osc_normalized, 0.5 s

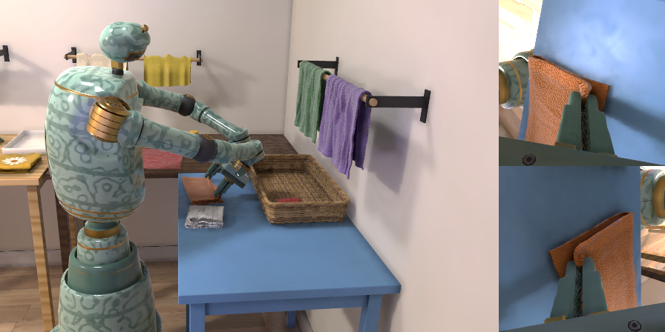R 421 41 26, -62 -7 -78, -77 -9 63, 4. L 400 239 24, -63 -7 -77, 77 8 -63, 4. Base. Camera 253 -1606 715, 16 93 -33, 99 -16 4

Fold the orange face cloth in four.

[-0.016, -0.005, 0.024, -0.001, -0.022, -0.001, 0.74, -0.013, -0.005, 0.023, 0.002, -0.028, 0.000, 0.65, 0.000, 0.000, 0.000]
